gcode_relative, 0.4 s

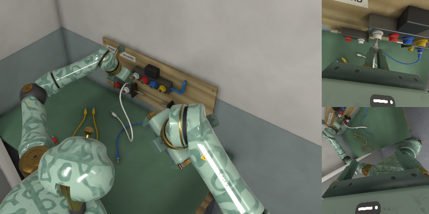R 328 -29 1326, 12 52 -85, 4 -86 -52, 110. L 581 521 1034, 52 12 -84, 22 -98 0, 12. Base. Camera 8 -418 1943, 45 55 -70, 79 -61 2

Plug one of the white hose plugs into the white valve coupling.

T2 G91 G1 X-8.6 Y-2.4 Z-0.2 A0.0 B0.0 C0.0 S0.0
M100 (base) 0.2 0.1 -0.1
